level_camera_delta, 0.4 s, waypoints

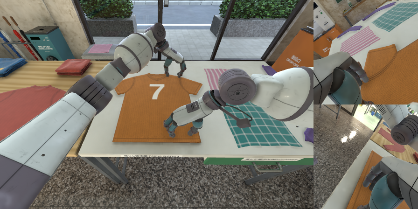R 101 438 243, 0 100 0, -100 0 0, 50, tips 22 23 153, 30 93 155, 6 93 154. L 106 440 653, 0 100 0, -100 0 1, 50, tips 21 -23 153, 30 -93 155, 6 -94 154. Base. Head 0 48. Camera 1274, 0 74 67, 100 0 0

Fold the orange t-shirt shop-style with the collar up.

R500511500500500500501t500500500i500500500m500500500 L500512500t500500500i500500499m500501500 B500500500
